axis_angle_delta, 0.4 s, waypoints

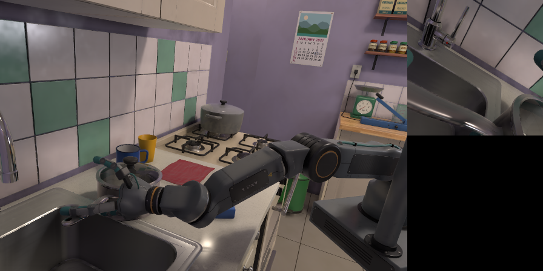R 141 896 106, 56 82 -14, 82 -56 -3, 142, tips 0 -82 147, 68 39 147, -70 40 147. Camera -483 875 456, 89 -34 -30, -33 -94 10

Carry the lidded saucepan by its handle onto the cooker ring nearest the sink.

position: 0.0 0.0 0.0; gripper: 10.7; thumb: 0.0 0.0 0.0; index: -2.7 -1.5 0.6; middle: 2.6 -1.5 0.6
